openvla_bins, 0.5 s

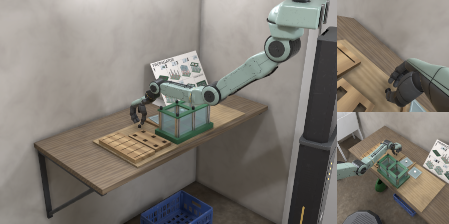R -161 48 2306, 0 91 42, -77 -27 58, 23, tips 19 35 149, 31 78 150, 8 77 150, -13 49 80. Base. Camera 1913, 0 -91 -41

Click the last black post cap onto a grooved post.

129 134 132 126 128 128 50 128 128 128 128 128 128 128 128 128 128 128 128 128 128 128
